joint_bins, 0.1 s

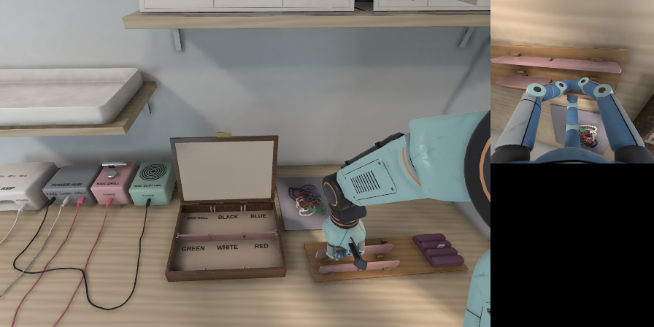R joints 7 9 123 -18 37 -49, 360 -99 830, -1 -21 -98, 55 81 -18, 1, tips 0 -8 145, 6 1 145, -9 6 147. Torso joints 146. Base. Head -8 40. Camera 69 198 1407, 76 -11 -64, -14 -99 0

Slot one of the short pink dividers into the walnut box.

126 121 126 130 135 121 20 128 128 128 128 128 128 128 128 128 128 128 128 128 128 128
